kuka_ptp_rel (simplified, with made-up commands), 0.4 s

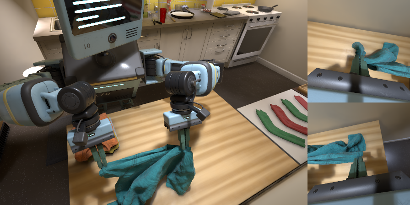R joints 147 25 -86 96 -93 87 -117, 579 -63 201, 44 9 -89, 17 -99 -1, 2. L joints 143 41 -82 100 83 -93 59, 598 200 205, 46 0 -89, 1 -100 0, 3. Torso joints 272. Base. Camera 823 2 648, -69 25 -68, 31 95 4

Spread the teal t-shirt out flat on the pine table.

R: PTP_REL {A1 2.78, A2 -3.39, A3 1.50, A4 -2.95, A5 -1.04, A6 0.67, A7 0.47}
R: GRIP(0.0)
L: PTP_REL {A1 3.02, A2 6.63, A3 2.03, A4 5.25, A5 -0.70, A6 -2.50, A7 0.94}
L: GRIP(0.0)
